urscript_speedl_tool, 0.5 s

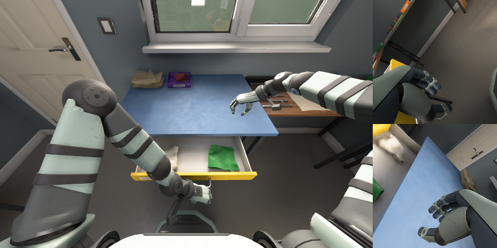R 245 408 428, -5 100 1, -94 -5 35, 28, tips 13 19 105, 18 60 105, 3 59 106, -11 60 102. L 51 576 96, 1 100 0, -100 1 0, 29, tips 13 -19 104, 18 -60 105, 3 -60 105, -11 -60 102. Base. Head 0 49. Camera 1327, 0 75 66, 100 0 0

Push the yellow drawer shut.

speedl(in_tool([0.000, 0.000, 0.000, 0.00, 0.00, 0.00]), a=5) # right
rq_move(166) # right
set_thumb([0.000, 0.000, 0.000]) # right
set_index([0.000, 0.000, 0.000]) # right
set_middle([0.000, 0.000, 0.000]) # right
set_ring([0.000, 0.000, 0.000]) # right
speedl(in_tool([-0.071, 0.012, -0.002, -0.02, -0.01, -0.01]), a=5) # left
rq_move(164) # left
set_thumb([0.000, 0.000, 0.000]) # left
set_index([0.000, 0.000, 0.000]) # left
set_middle([0.000, 0.000, 0.000]) # left
set_ring([0.000, 0.000, 0.000]) # left
set_base([0.000, 0.000, 0.000])
set_head([0.00, 0.00])
